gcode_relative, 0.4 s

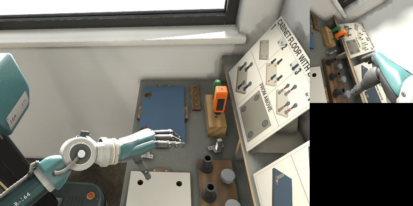R 611 -159 289, 59 -3 -81, 62 66 43, 96, tips 15 -12 123, 21 106 124, 4 106 125, -13 107 122, -28 104 102. Base. Camera 659 -519 851, -11 71 -70, 99 9 -6

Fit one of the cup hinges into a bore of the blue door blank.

G91 G1 X-26.6 Y-27.6 Z-10.7 A5.1 B17.5 C-17.0 S96.0
